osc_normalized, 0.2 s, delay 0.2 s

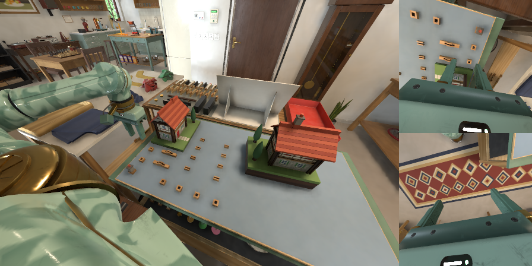R 229 -489 243, 1 -1 -100, 95 33 0, 110. L 280 478 191, 1 0 -100, -31 95 0, 41. Base. Head 39 42. Camera 140 53 536, 58 47 -67, 63 -77 0

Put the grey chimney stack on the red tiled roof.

[0.000, 0.000, 0.000, 0.000, 0.000, 0.000, -1.00, -0.141, 0.030, -0.203, -0.004, 0.003, 0.003, 0.21, 0.000, 0.000, 0.000, 0.000, 0.000]
